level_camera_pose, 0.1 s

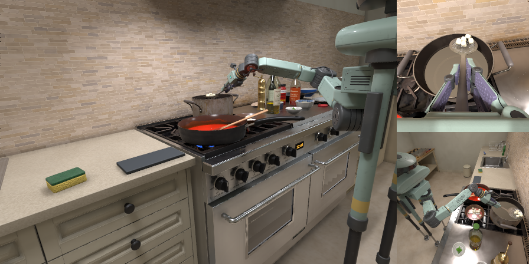R 150 116 1315, -47 54 70, 85 8 51, 13. Base. Camera 1224, -2 27 96, 100 6 0
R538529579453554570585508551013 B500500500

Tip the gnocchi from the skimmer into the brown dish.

R537525577455549575586502551000
